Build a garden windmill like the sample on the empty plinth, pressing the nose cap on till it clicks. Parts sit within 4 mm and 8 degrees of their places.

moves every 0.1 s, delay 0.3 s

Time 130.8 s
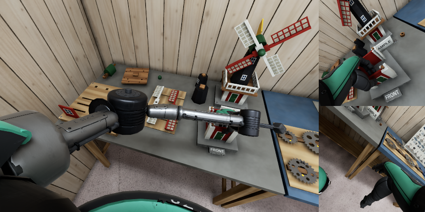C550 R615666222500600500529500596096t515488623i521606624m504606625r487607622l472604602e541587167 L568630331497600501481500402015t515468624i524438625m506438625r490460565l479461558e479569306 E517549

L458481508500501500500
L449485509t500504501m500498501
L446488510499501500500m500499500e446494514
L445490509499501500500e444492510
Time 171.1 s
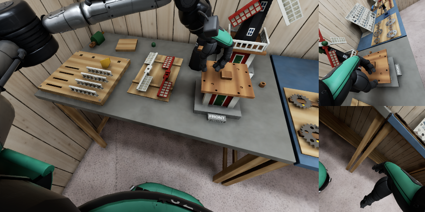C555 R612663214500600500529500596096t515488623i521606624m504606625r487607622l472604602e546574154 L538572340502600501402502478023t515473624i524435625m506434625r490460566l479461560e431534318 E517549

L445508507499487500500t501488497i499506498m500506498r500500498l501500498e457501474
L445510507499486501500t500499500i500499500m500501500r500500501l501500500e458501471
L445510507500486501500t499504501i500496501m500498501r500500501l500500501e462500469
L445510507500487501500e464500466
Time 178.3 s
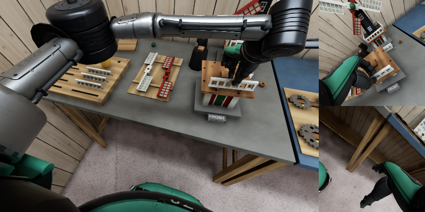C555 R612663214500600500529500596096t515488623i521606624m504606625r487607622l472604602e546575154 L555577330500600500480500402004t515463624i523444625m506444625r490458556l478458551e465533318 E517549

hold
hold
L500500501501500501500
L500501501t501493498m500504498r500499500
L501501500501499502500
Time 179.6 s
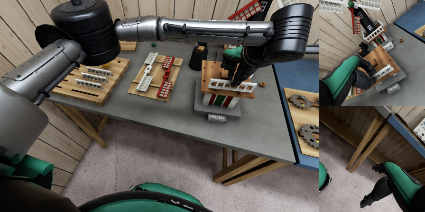C555 R612663214500600500529500596096t515488623i521606624m504606625r487607622l472604602e546575154 L555579330498600502481501402004t515464624i523444625m506444625r490457556l478458551e466534317 E517549

hold
hold
L500501500
L500502500500500501500t501494499i500503500m500503499
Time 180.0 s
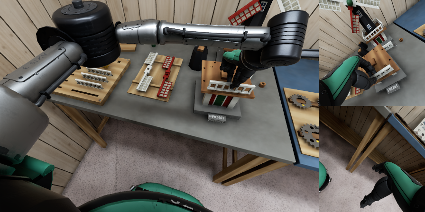C555 R612663214500600500529500596096t515488623i521606624m504606625r487607622l472604602e546575154 L555581330498600502481501402004t515464624i523444625m506444625r490457556l478458551e466535317 E517549

Lt500498500i500501500m500501500
Lt500501500i500499500m500499500
hold
Lt500502499i500498499m500498499
Lt500502500i500497500m500497500
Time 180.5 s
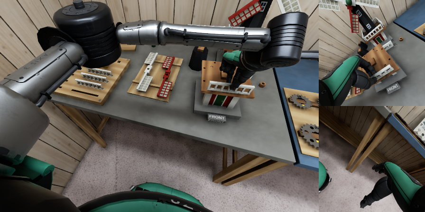C555 R612663214500600500529500596096t515488623i521606624m504606625r487607622l472604602e546575154 L555581330497600502481501402005t515464624i524444626m506444625r490457556l478458551e467535317 E517549

Lt500505500i500494500m500494500r500501501l500501501
Li500494500r500502504l500500503
Li500496500m500496500l500501504
Lr500501507l501503504
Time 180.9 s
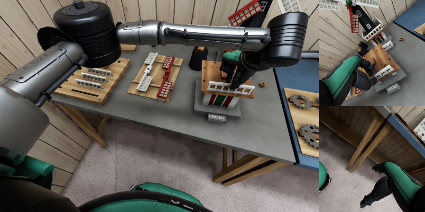C555 R612663214500600500529500596096t515488623i521606624m504606625r487607622l472604602e546575154 L555581330497600502481501402009t515466624i524442625m506442624r490457556l478458551e467535317 E517549

L499499500l501502505
L499490500r500500504
L496481501r500500502
L486479503l500500502e486488504
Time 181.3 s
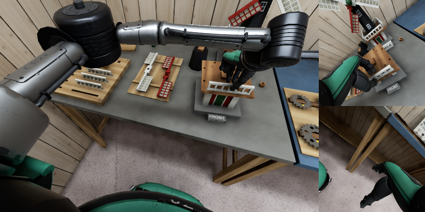C555 R612663214500600500529500596096t515488623i521606624m504606625r487607622l472604602e546575154 L555581330497600502481501402019t515470624i524436625m506436625r490459561l478460555e467535317 E517549

L474484506r500500501
L461491511
L451496514500501499500
L446501514e442502502
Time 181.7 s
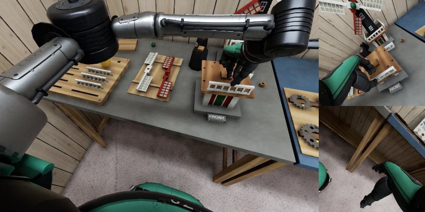C555 R612663214500600500529500596096t515488623i521606624m504606625r487607622l472604602e545574154 L552575331497600502481501402019t515470624i524436625m506436625r490460565l479461559e464532318 E517549

L445504514499502500500e441501497
L445505514e442503492
L445507514e443504487
L446508515500501500500
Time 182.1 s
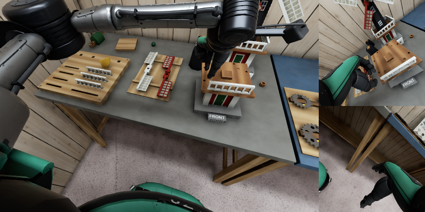C555 R612663214500600500529500596096t515488623i521606624m504606625r487607622l472604602e546574154 L533573335499600502480502402019t515470624i524436625m506436625r490459566l478461560e444532320 E517549

L446508515
L446509514500501500500
L446510514500502500500
L446511514
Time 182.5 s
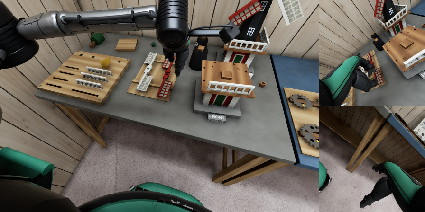C555 R612663214500600500529500596096t515488623i521606624m504606625r487607622l472604602e546574154 L510576342499600502478502402019t515470624i524436625m506436625r490459566l478461560e419533315 E517549

L446511515499501500500
L446511514499501500500
L446512514500501500500
L447513514500501500500
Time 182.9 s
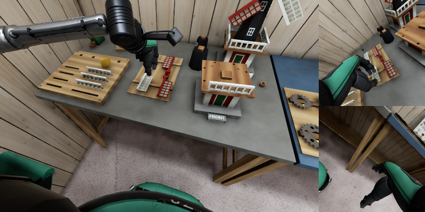C555 R612663214500600500529500596096t515488623i521606624m504606625r487607622l472604602e546574154 L487580348499600502476502403019t515470624i524436625m506436625r490459566l478461560e398536302 E517549

L447514514500501500500
L447514514500501500500
L447515514500501499500
L448517515500501499500
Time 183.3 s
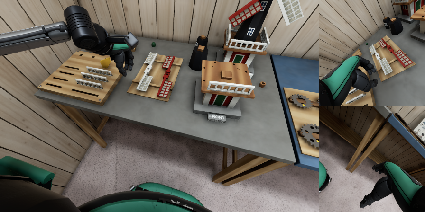C555 R612663214500600500529500596096t515488623i521606624m504606625r487607622l472604602e546574154 L464585354499600502475502403019t515470624i524436625m506436625r490459566l478461560e385535286 E517549

L448518515500501500500
L448519514500501500500
L450521513500501500500
L457522511500501500500
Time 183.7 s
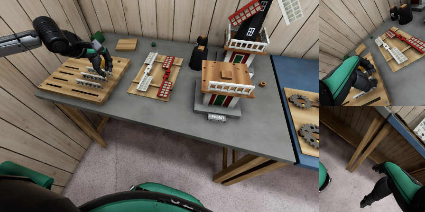C555 R612663214500600500529500596096t515488623i521606624m504606625r487607622l472604602e546574154 L442591360500600502473502404019t515470624i524436625m506436625r490459566l478461560e378533273 E517549

L466524509
L478523506
L490520503
L497512501
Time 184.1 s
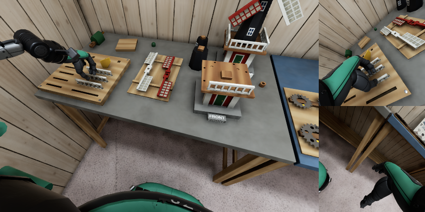C555 R612663214500600500529500596096t515488623i521606624m504606625r487607622l472604602e546574154 L421600366500600502471502404019t515470624i524436625m506436625r490459566l478461560e377532269 E517549

L499504500
hold
hold
L500503500
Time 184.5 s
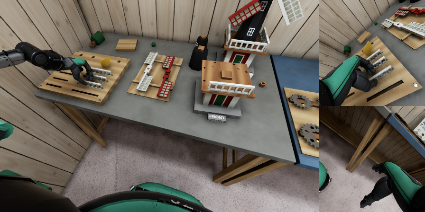C555 R612663214500600500529500596096t515488623i521606624m504606625r487607622l472604602e546574154 L415608367500600501471501404019t515470624i524436625m506436625r490459566l478461560e377533270 E517549

L500507500t500498500i500502500m500502500
Lt500496500i500504500m500504500
Li500504500
Lt500496500i500505500m500504500
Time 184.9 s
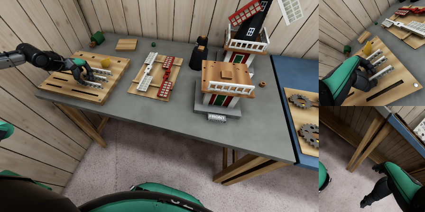C555 R612663214500600500529500596096t515488623i521606624m504606625r487607622l472604602e546574154 L415609367500600502471502404019t515470624i524436625m506436625r490459566l478461560e377533270 E517549

Lt500497500i500505500m500504500
L500500500t500497500i500505500m500504500
Lt500496500i500505500m500504500
Lt500501500i500501500m500504500
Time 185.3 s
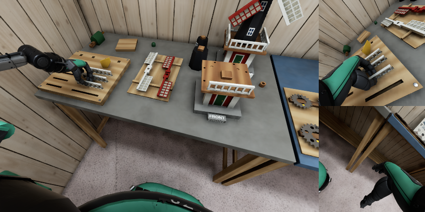C555 R612663214500600500529500596096t515488623i521606624m504606625r487607622l472604602e546574154 L415610367500600502471502404010t515466624i524442625m506441625r490459566l478461560e377533270 E517549

Lt500499500i500501500m500499500
Lt500495498i499503498m500501499l501500499
Lt501489497i499505498m500502498r500500497l501500497
Lt501490497m500504498
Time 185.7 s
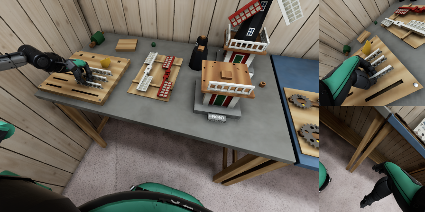C555 R612663214500600500529500596096t515488623i521606624m504606625r487607622l472604602e546574154 L415610367500600502471502404006t515466625i524445626m506445625r490459566l478461560e377533270 E517549

L500499500t501492498r500500497l501500497
L501492500r500500497l501500497
L502483500500501500500m499503499
L509477499500502500500r500500497l500500498
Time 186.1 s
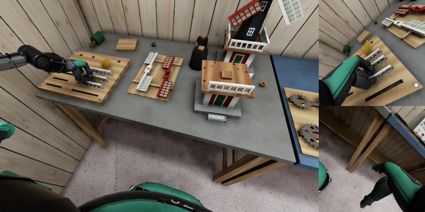C555 R612663214500600500529500596096t515488623i521606624m504606625r487607622l472604602e546574154 L415610367500600502471502404004t515464624i524445625m507444625r490460563l479461557e377533270 E517549

L518474497500504500500r500500497l500500498
L532473496500509500500
L543473495500515500500r500499497l500499498
L550475495500518500500
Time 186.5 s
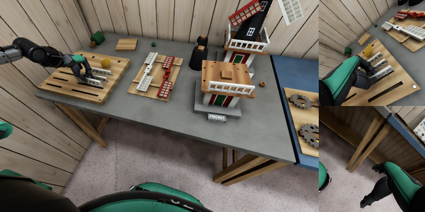C555 R612663214500600500529500596096t515488623i521606624m504606625r487607622l472604602e546574154 L418603367500600502470502405004t515464624i524445625m506444625r490460560l479461554e377532269 E517549

L551477494500519500500
L552479494500520500500r499499499l500499499
L553480494500520500500
L554481494499520499500
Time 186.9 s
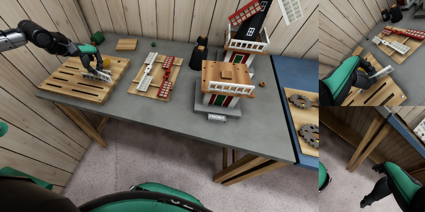C555 R612663214500600500529500596096t515488623i521606624m504606625r487607622l472604602e546574154 L436592365500600502450502413004t515464624i524445625m506444625r491459557l479460552e378532272 E517549

L554482494499520499500r500498499l500499499
L553484494500519500500e520504531
L553485494500519500500e523502532
L554485493500520500500e527503533
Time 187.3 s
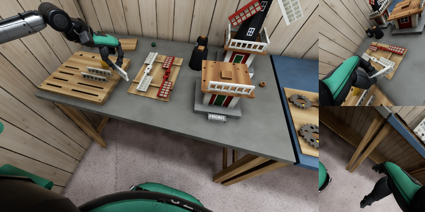C555 R612663214500600500529500596096t515488623i521606624m504606625r487607622l472604602e546574154 L458584362501600502427502432004t515464624i524445625m506444625r490458556l478459551e382535282 E517549

L555486493500520500500e530503533
L555486493500519499500
L554487494500519499500
L554488494500519500500
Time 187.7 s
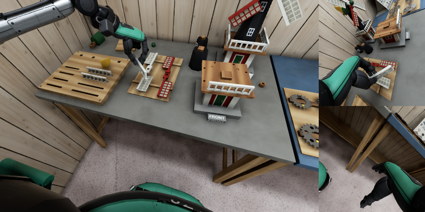C555 R612663214500600500529500596096t515488623i521606624m504606625r487607622l472604602e546575154 L481578359500600501410501456004t515464624i524445625m506444625r490457556l478458550e392537296 E517549

L555489493500520500500
L556491493500520500500e549497525
L556492494500519500500
L555495494501518499500
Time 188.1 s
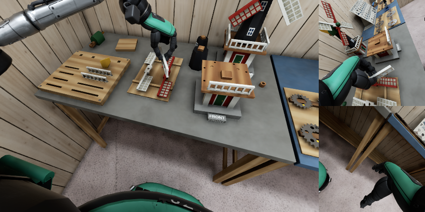C555 R612663214500600500529500596096t515488623i521606624m504606625r487607622l472604602e546574154 L504573357501600501402501482004t515464624i524445625m506444625r490457556l478458550e408538309 E517549

L552499493501517499500
L542505494500511500500
L530510496500506500500
L516514498
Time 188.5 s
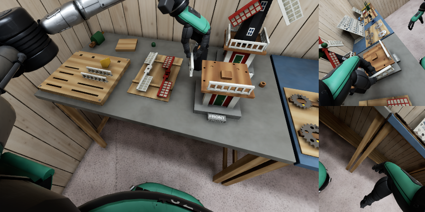C555 R612663214500600500529500596096t515488623i521606624m504606625r487607622l472604602e545574154 L525570354501600501400501507004t515464624i524445625m506444625r490457556l478458550e430537318 E517549

L506515499
L501510500
L500504500
hold
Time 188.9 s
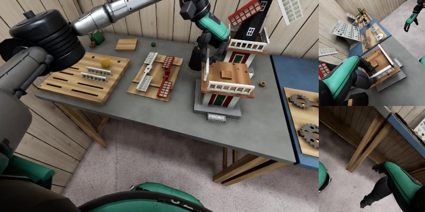C555 R612663214500600500529500596096t515488623i521606624m504606625r487607622l472604602e545574154 L539575352501600501402500519004t515464624i524445625m506444625r490457556l478458550e443539320 E517549

hold
L500500500501499500500
L500501500
L500501500501498501500
L501501499501498501500
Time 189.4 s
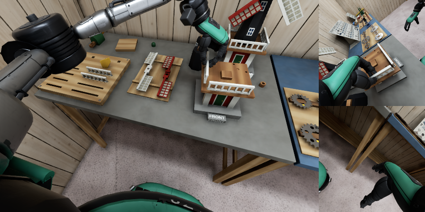C555 R612663214500600500529500596096t515488623i521606624m504606625r487607622l472604602e545574154 L539577352501600501402501519004t515464624i524445625m506444625r490457556l478458550e444540320 E517549

L501501499
L500502500501499500500e498497500
L500504500
L500503500
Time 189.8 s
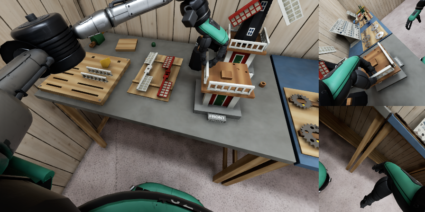C555 R612663214500600500529500596096t515488623i521606624m504606625r487607622l472604602e546574154 L540577352500600502401500516004t515464624i524445625m506444625r490457556l478458550e443540320 E517549

L500505500
L500504500
L499503500
L499501500
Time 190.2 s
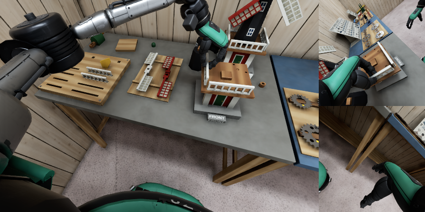C555 R612663214500600500529500596096t515488623i521606624m504606625r487607622l472604602e546575154 L540579352500600503401499515004t515464624i524445625m506444625r490457556l478458550e443540320 E517549

hold
hold
L500501500
L500502500t500494498i499504499
